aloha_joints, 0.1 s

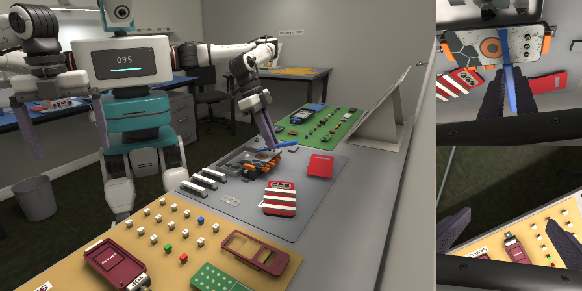R joints 105 26 -91 78 -78 98 -127, 521 -131 190, 0 0 -100, 0 100 0, 128. L joints 101 75 -105 120 65 -83 88, 460 409 84, 32 28 -91, -65 76 0, 16. Torso joints 307. Camera 1133 40 417, -88 25 -40, 29 96 -5
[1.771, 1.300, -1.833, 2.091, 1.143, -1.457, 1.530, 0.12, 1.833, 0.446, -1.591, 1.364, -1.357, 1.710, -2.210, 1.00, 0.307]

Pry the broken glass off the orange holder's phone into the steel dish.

[1.770, 1.254, -1.820, 2.031, 1.160, -1.490, 1.586, 0.00, 1.833, 0.446, -1.591, 1.362, -1.357, 1.710, -2.212, 1.00, 0.307]
